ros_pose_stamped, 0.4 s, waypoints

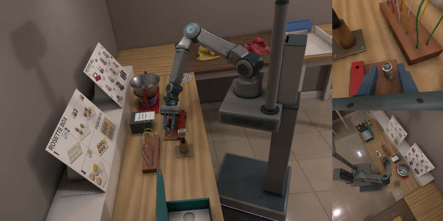R 423 322 53, -14 78 -61, 98 17 0, 35. Base. Camera -164 1330 995, 41 -71 -58, -90 -42 -13
pose: {position: {x: 0.4229, y: 0.3217, z: 0.0533}, orientation: {x: -0.576, y: -0.689, z: -0.284, w: 0.336}}
gripper: {position: 0.0349}
base: {forward: 0.0000, left: 0.0000, turn_left: 0.000}

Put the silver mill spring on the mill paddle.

pose: {position: {x: 0.4207, y: 0.3313, z: 0.0457}, orientation: {x: -0.578, y: -0.690, z: -0.281, w: 0.333}}
base: {forward: -0.0001, left: 0.0000, turn_left: 0.000}
